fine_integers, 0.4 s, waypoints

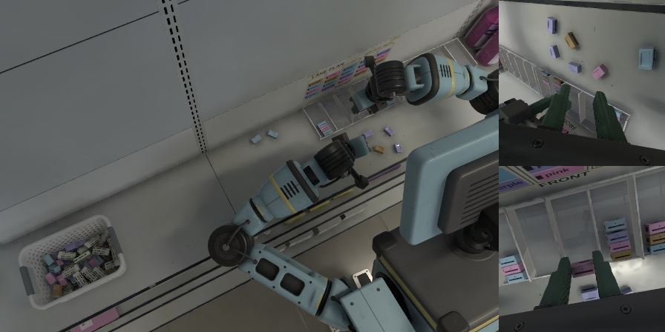R 538 -68 1057, 17 0 -99, 1 -100 0, 28. L 432 31 1099, 24 -62 -75, 23 79 -58, 31. Base. Camera 177 485 2136, 30 -16 -94, -44 -90 1
53797,-6839,105685,-31294,-204,-2613,2766,43248,3060,109884,1974,26752,-9182,3072,0,0,0

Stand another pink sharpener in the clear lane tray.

53700,-6810,105677,-31284,-239,-2620,2279,42587,954,109687,9732,22584,-5294,3072,0,21,1
